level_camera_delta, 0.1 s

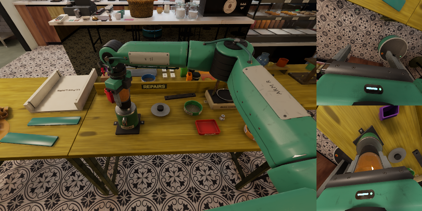R -154 405 457, 0 100 -1, 41 1 91, 57. L -615 302 140, 0 100 0, 99 0 17, 110. Base. Head -10 44. Camera 576, 0 70 72, 100 0 0

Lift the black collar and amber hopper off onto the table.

R500498501500500500494 L500500500500500500500 E501500
